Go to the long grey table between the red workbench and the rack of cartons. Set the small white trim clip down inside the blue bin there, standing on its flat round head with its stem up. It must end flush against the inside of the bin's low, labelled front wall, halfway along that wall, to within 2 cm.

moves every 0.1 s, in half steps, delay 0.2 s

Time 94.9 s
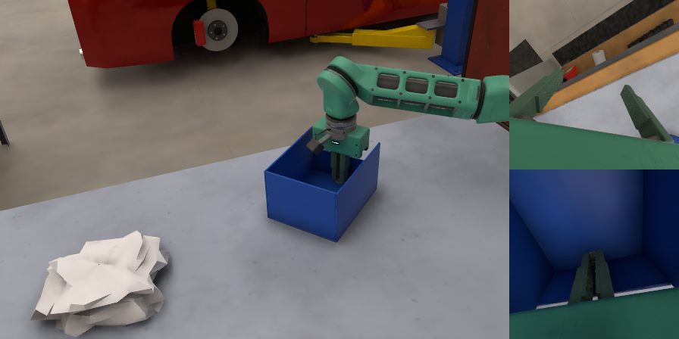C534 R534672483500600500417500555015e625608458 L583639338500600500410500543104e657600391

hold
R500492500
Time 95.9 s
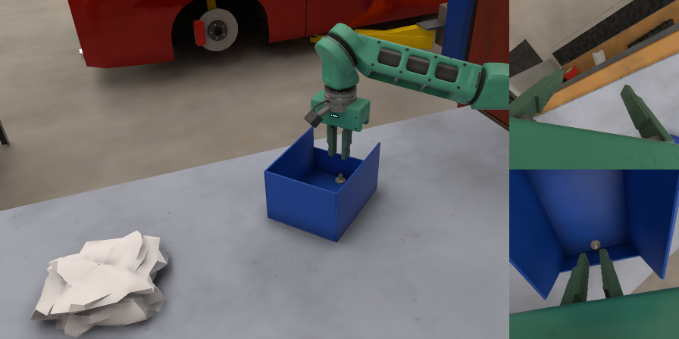C534 R532649480500600500417500555027e623605461 L583639338500600500410500543104e657600391

R492428487e468506514 Le500498500
R495456491
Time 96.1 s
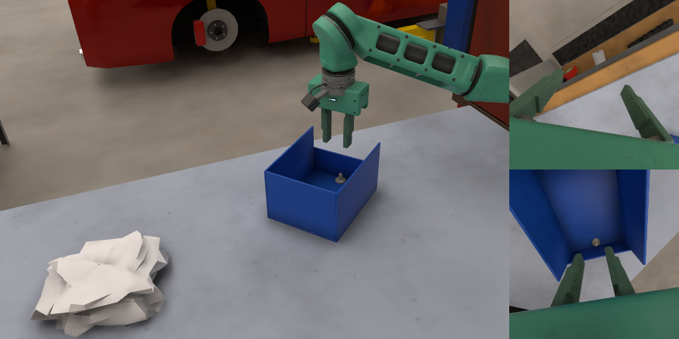C534 R531640479500600500417500555045e620605463 L583639338500600500410500543104e657600391

R497480496
hold
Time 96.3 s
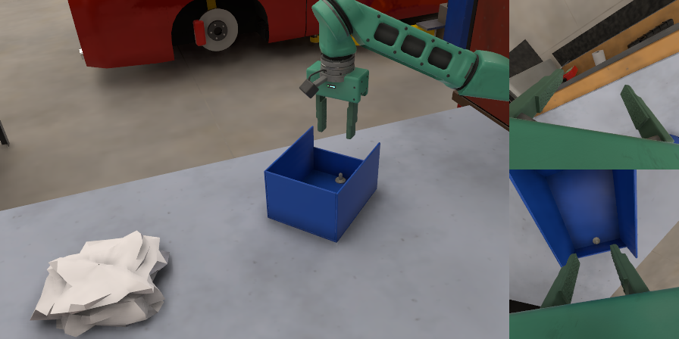C534 R530635478500600500417500555059e618606464 L583639338500600500410500543104e657600391

hold
R500500500
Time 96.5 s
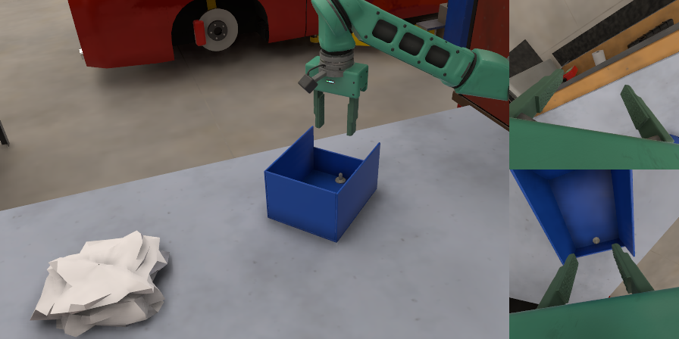C534 R530634477500600500417500555059e617605464 L583639338500600500410500543104e657600391

hold
hold
